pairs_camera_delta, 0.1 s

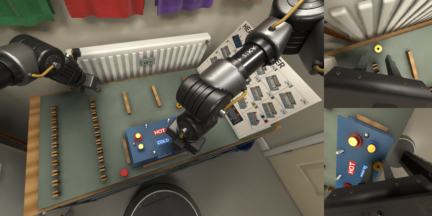R 59 130 548, -12 48 87, 79 58 -21, 26. L -294 -93 645, -3 9 100, 97 23 0, 46. Base. Camera 638, 12 -47 -87

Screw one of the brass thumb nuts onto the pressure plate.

R: position x=-1 y=+1 z=+2 rotation rx=-3.6 ry=+15.0 rz=+27.5 grip=-26 | L: position x=+0 y=+0 z=+1 | base forward=+0 left=+0 turn_left=+0.0
